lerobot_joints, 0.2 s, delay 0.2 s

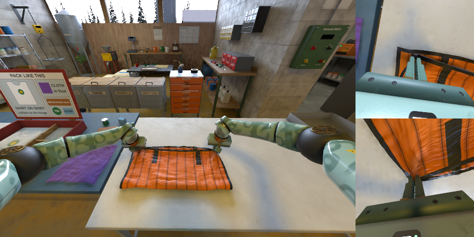R joints 91 26 -112 64 -111 68 -148, 617 -218 39, 17 -1 -99, 15 99 1, 4. L joints 80 34 -94 75 -139 68 33, 627 223 41, 39 1 -92, 1 -100 -1, 4. Torso joints 328. Base. Head 0 35. Camera 159 0 581, 82 0 -57, 0 -100 0
{"right_j1.pos": 90.9, "right_j2.pos": 25.8, "right_j3.pos": -112.1, "right_j4.pos": 63.9, "right_j5.pos": -110.7, "right_j6.pos": 68.1, "right_j7.pos": -148.1, "right_grip.pos": 4, "left_j1.pos": 79.8, "left_j2.pos": 33.6, "left_j3.pos": -93.9, "left_j4.pos": 75.3, "left_j5.pos": -138.5, "left_j6.pos": 68.3, "left_j7.pos": 33.1, "left_grip.pos": 4, "t1.pos": 327.7, "forward.pos": 0.0, "left.pos": 0.0, "turn_left.pos": 0.0, "pan.pos": -0.1, "tilt.pos": 34.9}

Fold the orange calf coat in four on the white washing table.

{"right_j1.pos": 90.0, "right_j2.pos": 25.0, "right_j3.pos": -111.8, "right_j4.pos": 61.6, "right_j5.pos": -110.2, "right_j6.pos": 67.3, "right_j7.pos": -149.6, "right_grip.pos": 0, "left_j1.pos": 79.0, "left_j2.pos": 32.9, "left_j3.pos": -93.6, "left_j4.pos": 73.6, "left_j5.pos": -139.1, "left_j6.pos": 66.8, "left_j7.pos": 33.4, "left_grip.pos": 0, "t1.pos": 327.8, "forward.pos": 0.0, "left.pos": 0.1, "turn_left.pos": 0.0, "pan.pos": 0.0, "tilt.pos": 35.1}
